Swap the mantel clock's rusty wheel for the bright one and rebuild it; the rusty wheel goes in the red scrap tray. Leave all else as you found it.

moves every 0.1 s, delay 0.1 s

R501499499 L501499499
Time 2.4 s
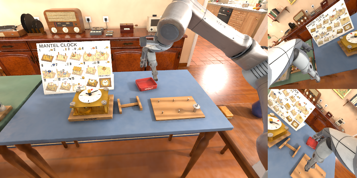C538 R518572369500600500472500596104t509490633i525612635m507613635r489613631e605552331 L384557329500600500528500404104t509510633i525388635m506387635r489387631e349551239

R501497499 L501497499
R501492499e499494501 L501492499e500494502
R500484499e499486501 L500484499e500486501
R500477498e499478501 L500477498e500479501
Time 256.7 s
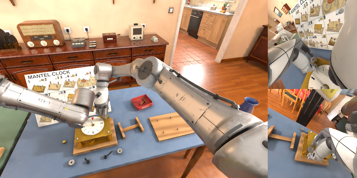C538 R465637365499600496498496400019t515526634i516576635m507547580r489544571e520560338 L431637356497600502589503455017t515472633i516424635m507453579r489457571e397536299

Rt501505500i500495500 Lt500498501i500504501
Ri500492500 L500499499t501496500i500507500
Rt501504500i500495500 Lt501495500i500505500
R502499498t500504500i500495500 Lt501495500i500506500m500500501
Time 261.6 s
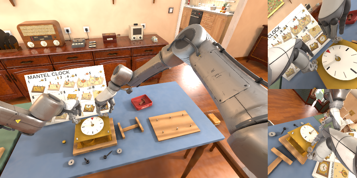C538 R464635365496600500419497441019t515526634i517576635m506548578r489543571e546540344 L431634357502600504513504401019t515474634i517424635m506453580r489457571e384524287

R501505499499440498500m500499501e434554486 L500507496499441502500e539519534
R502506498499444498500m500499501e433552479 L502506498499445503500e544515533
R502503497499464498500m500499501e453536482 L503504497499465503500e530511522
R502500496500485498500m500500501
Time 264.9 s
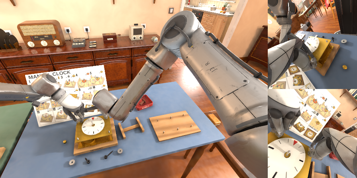C538 R465638365498600503492497600008t516534634i517567635m507548568r489546560e536529340 L430638356503600500406503534008t516466634i516432635m507452567r489453560e389546295

R506500498501556498500t501515495e456517489 L504499499498554501500t501485495i502515495e553529529
R505500497500536498500t501515495 L504498499499535501500t501485495
Rt502516495i501486495 Lt501485495
R505499496500503498500t502516495 Lt501485496
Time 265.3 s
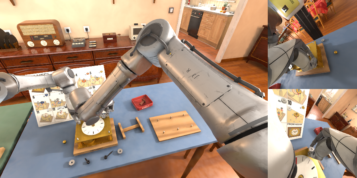C538 R465638365501600503560497580008t516533634i518566635m507548568r489546560e520534336 L430638355503600497450504586008t516466633i516432635m507452567r489453560e405555304

Rt502516495 Lt501485496
Rt501516495 Lt501485496
Rt501516496 Lt501489497i502509497
Rt501510497i501490497 L502499498500501501500t501495499i501504499
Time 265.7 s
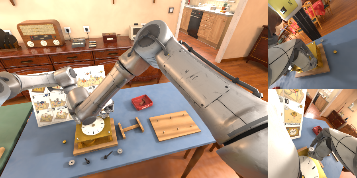C538 R465638365503600503562496578008t516533634i518567635m507548568r489546560e519534335 L431638355502600497451503587008t516466634i516432635m507452567r489453560e406555304

R504500497500502500500t500502499i500498499 L502499498500502501500t500499500i500501500
R504499497500496500500t500499500i500501500 L502498498500496500500t500501500i499500500
R503496498500474500500 L502495498500474500500
R503492499500452500500e533483508 L501493498500453500500i500499500
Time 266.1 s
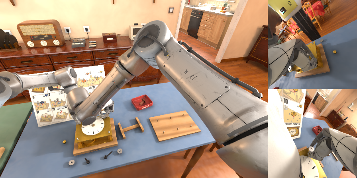C538 R465638365503600503561496579011t515531634i518569635m507548568r489546560e519534335 L431637356501600497450503587010t516468634i516431635m507452567r489453560e406555305

R502492499500441500500t500500499i500500499e544483510 L500492498501444500500t500500499
R501495499499439500500t500497500i500503500e552490511 L499494498501442499500t500503500i500496500
R501498499499440501500t499495500i499506500m500499505r500498504e556499511 L500496498501441499500t499504500
R502499499499440501500i499506500m500499506r500497507 L500498499501441499500t499504500i500497500m500501505r500502505
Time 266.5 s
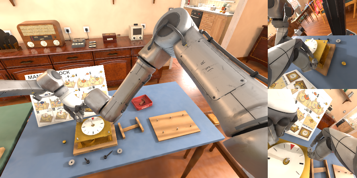C538 R465635365501600504491496599012t515530634i518569635m507548568r489546560e535527339 L430635356501600499405502532012t515469634i516429635m507452567r489453560e387549294

R503499499499439501500i499504500m500500506r500497507e551508507 L501498499501441499500i500498500m500501506r500503507
R503499500499439501500m499500507r500499506 L501498498502441499500t500502500i500498500m500500506r500502508
R503499500499439501500m499500506r500500504 L501498498502441499500m500500503r500501506
R503499500499440501500m500499504r500501503 L502497499502442499500m500502505
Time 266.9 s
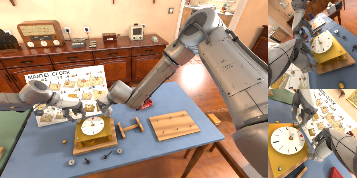C538 R465635365499600503419497558019t515526634i517575635m507548575r489543568e554528342 L430635356502600500413501450018t515473634i516426635m507453573r489456567e373539281

R503499501498439501500m500500502 L502498500501441499500r500501502e528459515
R502500501498439501500r500500501 L502498500502441500500m500501504r500500501e532470520
R502500501498440501500m500500501 L499499500501441502500r500500501e525492520
R501500499499439500500e458539502 L498500497500441502500e515514519
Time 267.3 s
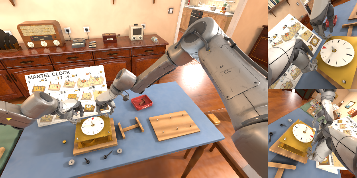C538 R465635365497600501403497476019t515526634i517575635m507547579r489544571e553535343 L431635357503600503479504402018t515474634i516425635m507455578r489457571e381524284

R500500499499440499500e449546499 L498503495499442502500m500499501e519523524
R500504499499440498500e440552492 L499505496499442502500m500499501e532520531
R500505499499440499500e432556484 L501506498499441503500e544515535
R501505498499447499500e435551478 L503505498499448503500m500499501e544514531
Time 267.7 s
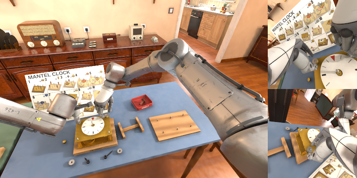C538 R465636365497600498454497411019t515526634i517575635m507547580r489543571e536550343 L430636356501600503558502419018t515474634i516425635m507454579r489456571e389530292

R502503497500468498500e457533483 L504502498500469503500
L502500498500489502500
hold
hold
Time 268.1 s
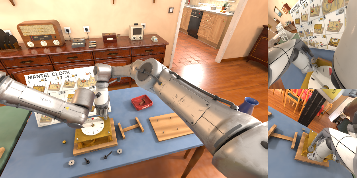C538 R465638365499600496502496400019t515526634i517575635m507547580r489543571e520562337 L430638356498600502589503455019t515474634i516425635m507453580r489456571e399533299

L501499499
Ri500501500 Li500499500
Rt501503500i500497500 Lt500498500i500503500
Rt501504500i500493500 Lt501494500i500507500
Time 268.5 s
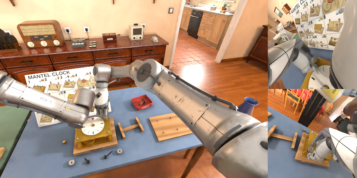C538 R465638365500600497502497400019t515526634i517576635m507547580r489543571e519562337 L430638356497600501589503455018t515473634i516425635m507453580r489456571e400533300

Ri500491500
Rt501503500i500496500 Li500504499m500500499
Rt500503500i499501500 Lt500502500i500499500m499500500
L500499500t500497499i501505499r500500499
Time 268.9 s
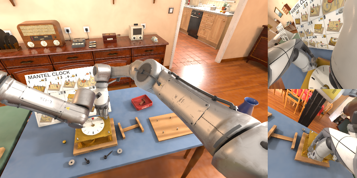C538 R465638365500600497502497400012t515530634i517570636m507547580r489543571e519562338 L430638356497600501589503455011t515469634i516430635m507453580r489456571e400533300

Rt501503501 Lt500494498i501508498m500500497r500500497
Rt499500500i500498500 Lt500494499
R502499498500516500500t500506498i501491498m500500499r500500499 L501499499500516500500t500494499i500506499m500500496r500500497
R502499498500539500500t501513496i502485496m500500496r500500497 L501499499500539500500t500494499m500500497r500500497e473495483
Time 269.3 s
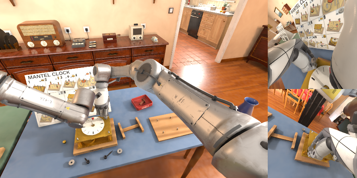C538 R465638365500600497502497400010t516532635i516571636m507547580r489543571e519562337 L430638356497600501589503455010t515469633i517432635m507453577r489456569e400533300

R503499499500555500500t501516495i503483495 L501499499500554500500t500492498i501506498m500500497r500500497
R502498499500560501500t501515496m500500496r500500497 L501499498500559499500t500491498i501508498m500500497r500500497e449508465
R502498499500561502500t501515495m500500497r500500497e564476508 L500500498500559499500t501489497i502510497m500500497r500499497
R502498498500560502500t501515495i502484495m500500497r500500497 L498499498501559499500t501488497i502511497m500500497r500499497
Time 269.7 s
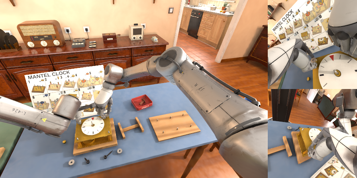C538 R465638365499600498439498421007t516534634i517568635m507547576r489543568e541553344 L430638356498600502543503410009t516468633i517432635m507453574r489456565e385532290

R502498498501560502500t501516495m500500497r500500497 L498499498500559499500t500487496i502513496m500500497r500499497
R502498498501560501500t501516495i502485495m500500497r500501497 L499500498500559498500t501485496i502514496m500500497
R501498498500560501500t501516495m500500497r500501497 L499499499500559498500t501486496m500499497r500499498
R500498498500560502500t501516495m500500497r500501497 L498499499500559498500t501484496e506506509
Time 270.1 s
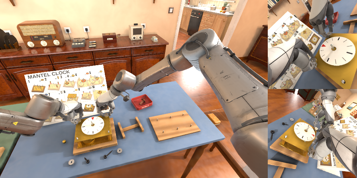C538 R465638365498600500400498494007t516534634i517567635m507547572r489544564e558539344 L430637356500600502461502408008t516467633i517433635m507453570r489455561e374533280

R499498498501560502500t502516495m500501497e462463491 L499500499499559499500t501485495i502515495r499498499
R499497499502560501500t502517495r500501498e461480493 L499500499499559499500t501484495i502514495e521521526
R501498499502560499500t502517495i502488496m500501498e470504498 L500499500499559499500t501485495e524533529
R502499498501559498500t502518495r500502499 L499500500499558500500t501484495
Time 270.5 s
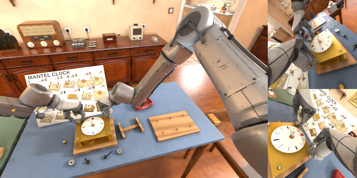C538 R464638366496600502430496571009t515531634i517565635m507548569r489545561e547526341 L430638356502600502405503468009t516468634i517434635m507452568r489453560e378536286

R502499498500559498500t502519494 L500500500499558500500t501484495e540537535
R500499498501560498500t502519494i501488496 L501500500499559501500t501486496
R500499498501560498500e464507492 L501500500499558501500t500486496e554536534
R500498499501559498500t502517495e453520489 L502500500499558501500t500486496
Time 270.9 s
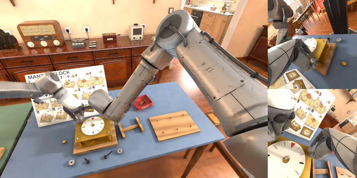C538 R465638365499600502507498600009t516532634i517566635m507548567r489547560e532529339 L430638356503600500413503549008t516466633i517432635m507452568r488453560e392549298

R500499498501543498500t503518495 L502499500498542501500t500486496
R500498498501521498500t503517495 L502499499499520502500t500486496
Rt502517495 Lt500486496
Lt500486496
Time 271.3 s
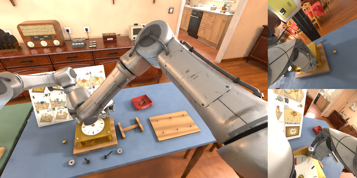C538 R465638365502600502562497579008t516533634i517567635m507548567r489547560e519534336 L430638356502600497454504589008t516466633i517432635m507452568r488453560e407555305

R500499499 Lt500489497i502512496
Lt499494499i501507499
Rt501511497i501491497 Lt499497499i500504499
R501499500500502500500t500502499i500498499 L501499499500502500500t500499500i500501500
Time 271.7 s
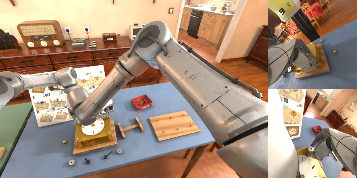C538 R465638365503600503562496578008t516533634i517567635m507548567r489547560e519535336 L430638356501600497454503589009t516467634i517432635m507452568r488453560e407555306

R501498500500496500500t500499500i501500500 L501499499500496500500t500500499i500500499
R501495500500474500500t500499500i500501500 L501496499500474500500
R501492500500452500500t500499500e533482508 L501493498500453500500t500501500i500499500
R502492498500442500500i500501500e545482510 L500492498500444500500
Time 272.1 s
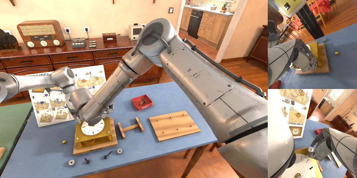C538 R465637365502600503543496590012t515530634i517569635m507548567r489547560e521533336 L430637356501600497435503576011t516468633i516430635m507452568r488453560e404555304

R502494497500440501500t500498500i500504500e552489511 L500493498501442500500t499503500i500497500
R503498498499440501500t499496500i499505500m500499505r500498504e556498511 L501495498501441499500t499504500m500500502r500501502
R503500499499440501500i499505500m500499506r500499505 L501497499501441499500i500496500m500500504r501503506
R503500499499439501500m499500508r500499506e551509507 L501498499501441499500m500502508r501503507
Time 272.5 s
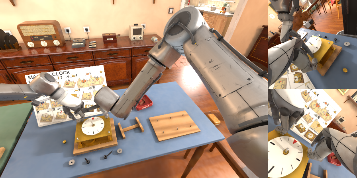C538 R465635365500600504460497592016t515528634i516573635m507548570r489546562e540527340 L430636356502600499400502504016t515472633i516427635m507452569r489454561e383546291

R503500499499439501500m500500503r500499506 L501498499502441499500t500502500i500498500m500502508r501502507
R503499500498440501500m500498504r500499505 L501498498502442499500m500500506r500501505
R503499500498440501500m500499504r500499504 L502498498502442499500t500501501m500499504r500500504
R503499501498440501500r500499502 L502498499502442499500m500500502
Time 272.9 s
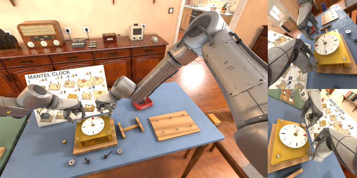C538 R465635365498600502405498530018t515526634i516575635m507546576r489544569e556529342 L430635356502600501430502429019t515474633i516425635m507453578r489457570e373536280

R503500500498440501500 L502498500502441500500m500500502e532467520
R502500500498440501500m500501502 L500498500501441501500e528486521
R501500499499440500500e458541503 L498500498500441502500e519508520
R500501499499440499500e451550499 L498503496499442502500e516525522
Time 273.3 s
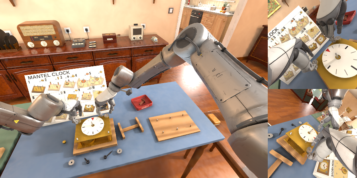C538 R465635365496600500416497447018t515526634i516575635m507546579r489543571e549537343 L430635357502600503506503400019t515474634i516424635m507453580r489456571e382524285

R500504499499440498500 L499504496499442502500
R500506499499440498500e431557483 L501506497499442502500
R500506498499447499500 L503506497499449503500
R502503497499469498500 L503503497500469503500
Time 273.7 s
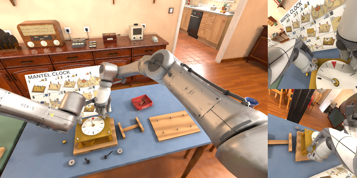C538 R465637366498600497484497401018t515526634i516575635m507547580r489543571e529555341 L430637356500600502577502436019t515474634i516424635m507453580r489456571e392531295

hold
R501498496 L501499498
Lt500501500
hold
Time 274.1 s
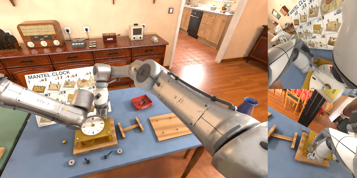C538 R465638365500600496502496400018t515526634i516575635m507547580r489543571e519562337 L430638356497600502587503451018t515473634i516424635m507453580r489456571e398534299

hold
L500500501
L500500501
L500500501
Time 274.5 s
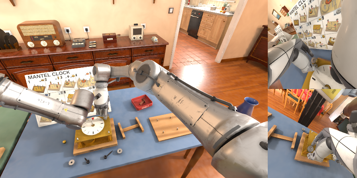C538 R465638365500600496502496400018t515526634i516575635m507547580r489543571e518563337 L430638356497600502587504451019t514474634i516424635m507453580r489456571e398534299

hold
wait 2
Rt500503500i500498500 Lt501496500i500502500
Rt501505500i501494500 Lt501494500i500505500
Ri500496500 Li500509500
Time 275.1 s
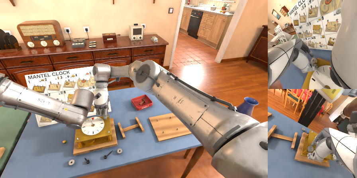C538 R465638366500600496502496400017t515528634i516575635m507547580r489543571e518563337 L430638357497600502587503451018t515474634i516425635m507453580r489456571e398534299

Rt501504500i500496500 Lt501495500i500504500
Rt501503500i500501500 Lt501495500i500504500
Rt501503500 L500500499t500498499i500501500
Rt500501500i500497500 Lt501492497i501507498m500500499r500500499
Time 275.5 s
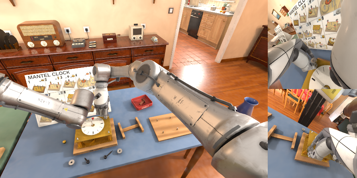C538 R465638366500600496502496400010t516533634i517572635m507547580r489543571e518563337 L430638357497600502587503451011t515470635i517431635m507453580r489456571e398534299

R502499498500503500500t500506498i501491498m500500498r500500499 L500500499500503500500t501486496i502513496m500500496r500500497
R502500498500523500500t501512496i502485496m500500496r500500497 L500500499500522500500t501483495i502515495e486497491
R502500498501545501500t501515495i502483495 L500499499500543500500t501483495m500500496r500500497
R502499498501557501500t501514496m500500497r500500497 L500500499500555500500t501483495m500500497r500500497
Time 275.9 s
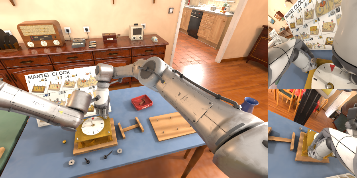C538 R465638365500600497481497402007t516535633i517569635m507547577r489543569e523561339 L430638357498600502575503434009t515468634i517434635m507453576r489456568e396533298

R502498499500560501500t501514496m500500497r500500497e566474513 L500500499500558500500t501483496m500500497r500500497e451509465
R501498499499560502500t501514496m500500497r500500497 L499499498500558499500t501483496m500500497r500500497
R501499499500560502500t501515495m500500497r500500497 L498499499501557499500t501484495m500500497r500499497
R501499498500560502500t501515495m500500497r500501497 L498500499501558499500t501484495m500500497r500499497
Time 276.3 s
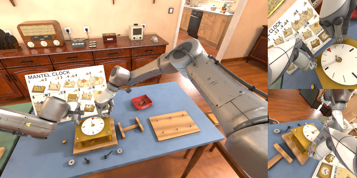C538 R465638365499600499414498449007t516534634i516568635m507547574r489544565e549549345 L430638357499600502504502400009t516468634i517434635m507453573r490456565e379534286

R501499498500560502500t501516495i502486496m500500497r500501497 L498500499500558498500t501484495m500500497r500499497
R500499498500560502500t501516495m500500497r500501497 L498499500500558498500t501484495m500500497
R499498498500560501500t501516495m500500497r500501498 L498499500500557498500t501484495m499499498r500499498e510508513
R498498499501560501500t501515496i502487496m500501498e460466491 L498499500500557499500t501484495
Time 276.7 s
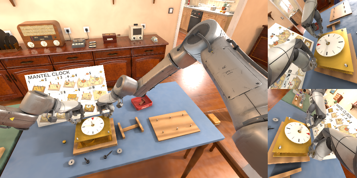C538 R465638365497600500405497532008t516533634i517567635m507547570r489545562e557535343 L430638357502600502429503429009t516468634i517434635m508453569r489455561e374533281

R498498499502560500500t501516495r500502499e465489495 L498499500500557500500t501483495m500499499r499499499
R501499499501560499500t502518495i502490497m500501499e472511500 L499499501500557500500t501484495e526532530
R502500498501560498500t502519494i501492497 L499499501499557500500t501485496i503515495e531539531
R501500498501559498500t502520494 L499499501498557500500t501485496
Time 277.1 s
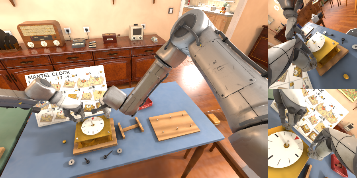C538 R465638366497600502462497592009t515531634i517565635m507548568r489547560e545528342 L430638356503600501400503503009t516467633i517433635m507452568r489454560e381541290

R499499498501560498500t502519494 L499499501499557500500t501486496
R500499499501560498500t502518495i502490497e467510493 L500499501499558501500t500487497e554534532
R500499498501556498500t502518495e454519489 L501499500499554502500t500488497
R499500498501537498500t502518495 L501499500499534502500t500488497
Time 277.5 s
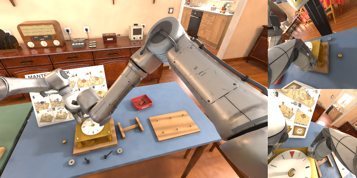C538 R465638366500600502543498590009t515532634i517566634m507548568r489547560e527533339 L430638357503600498434504575008t516465634i517431635m507452568r488454560e398553302

Rt502518495 Lt500488496
R499499499500503499500t502517494 L500499499500503501500t500488496
Rt502518494i501488496 Lt500488496
Rt502518494 Lt500488496i502518494
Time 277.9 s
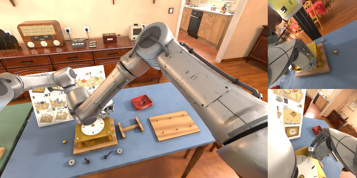C538 R465638365502600503562497578009t516533634i518567635m507548568r489547560e519535337 L430638357502600497450504587008t516466634i517431635m507452568r488454560e407556306

Rt502513496i501491497 Lt500491497i501514496
R500499500500502500500t501504499i501497499 L500499499500502500500t500497499i501505499
R501499500500501500500t500499500i501500500 L500498499500500500500t500501500i501500500
R501496500500486500500 L500496499500486501500i501499500
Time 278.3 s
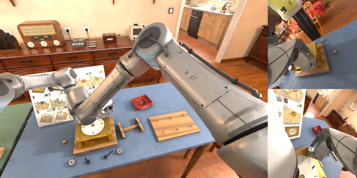C538 R465638365502600503563497578010t516532634i518568635m507548568r489547560e519536336 L430638357502600497452504587009t516466633i516430635m507452568r488454560e407556306

R501494500500469500500t500499500i500501500e519486504 L500493498500469501500t500501500
R501494498500460500500e527485506 L500494497501460500500t500501500i500500499
R502497498500458500500t500498500i500504500e532491508 L501496497501458499500t499503500i500498500
R502502498500458501500t499496500i499505500m500499504r500499503 L501501498501458499500t499506500i500495500m500501504r500501503
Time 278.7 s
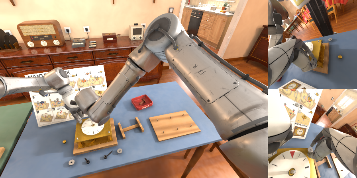C538 R465636365502600503525496597012t515531634i518569635m507548568r489547560e526530338 L430637356502600498419503559011t516467633i517429635m507452568r488454560e397553301

R502506498500461501500i499505500m500499506r500499505e534503509 L501504499500460499500m500501506r501502506
R503505498500474501500m499500506r500499506e523505506 L501503499500474499500t499504501i499498500m499500507r501502508
Rm499500507r500499506e511503503 L501500498501489499500m499500507r500502507
R501500499t500499500m500500506r500499505 Lm500500506r500501505
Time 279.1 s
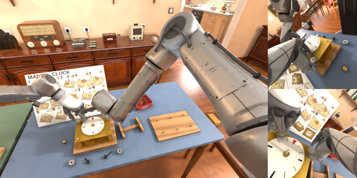C538 R465638365500600504480496598018t515527634i517575635m507548574r489546566e538530340 L430638356503600498402503518019t515473634i517424635m507452574r489456567e384549292

Rm500500502r500498504 Lm500501504
Ri499500500m500500502 Lm500500502
Rm500500502 Lm500500502
R500499499r500500501 Lm500500501
R499499500
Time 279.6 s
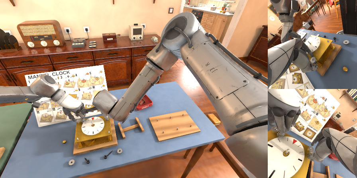C538 R465638365499600504480496598019t515526634i516575635m507547579r489543571e539530341 L430638356503600499402503518019t515474635i516424635m507453580r489457571e383549291

Lr500500501
hold
hold
Rt500503500i500498500 Lt501495500i500504500
Rt501505500i500494500 Lt501494500i500505500
